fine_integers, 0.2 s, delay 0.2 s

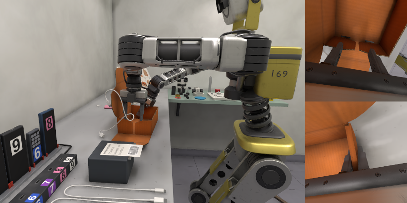R 499 -216 33, 49 4 -87, 13 -99 3, 10. L 446 6 84, 2 0 -100, -100 -9 -1, 61. Base. Camera 140 786 354, 26 -94 -23, -96 -28 2
49937,-21621,3257,-30290,-2172,-8025,976,44580,590,8423,-23182,21083,-204,6127,0,0,0

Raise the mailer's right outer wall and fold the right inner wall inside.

50015,-21767,1307,-30710,-2215,-7986,706,44555,691,7539,-23233,21127,-15,6173,9,9,4
